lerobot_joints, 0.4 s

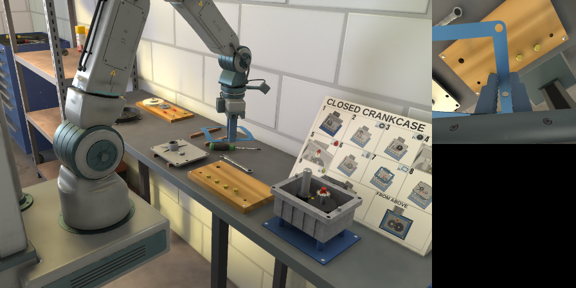R joints -1 17 -1 118 1 45 33, 480 8 173, 0 1 -100, -54 -84 0, 15. Torso joints 553. Base. Camera -214 -694 582, 61 68 -40, 75 -66 2
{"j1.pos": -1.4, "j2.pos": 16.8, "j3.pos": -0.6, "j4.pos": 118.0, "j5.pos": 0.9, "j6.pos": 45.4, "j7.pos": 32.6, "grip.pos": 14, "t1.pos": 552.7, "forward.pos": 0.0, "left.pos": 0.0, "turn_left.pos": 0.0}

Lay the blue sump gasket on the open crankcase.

{"j1.pos": 10.0, "j2.pos": 16.3, "j3.pos": -2.6, "j4.pos": 114.7, "j5.pos": 1.2, "j6.pos": 49.3, "j7.pos": 10.7, "grip.pos": 9, "t1.pos": 552.7, "forward.pos": 0.0, "left.pos": 0.0, "turn_left.pos": 0.0}
